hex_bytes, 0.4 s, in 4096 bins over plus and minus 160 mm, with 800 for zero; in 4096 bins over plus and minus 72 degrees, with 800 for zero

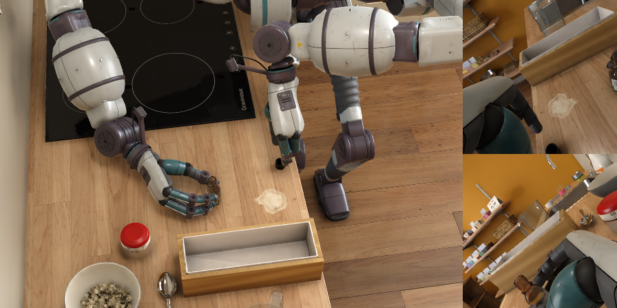R -70 1382 996, 97 25 -8, -7 -3 -100, 25, tips 22 36 153, 30 81 154, 6 81 154. L 91 1355 1091, 0 100 1, -31 -1 95, 23, tips 21 -28 153, 22 -88 155, 9 -54 92. Camera 1418, -1 78 62, 100 2 0

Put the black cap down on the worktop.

800801801800800800EA38008008008008008008008008007F77E98F0800800800CE8800800800800800800800800800
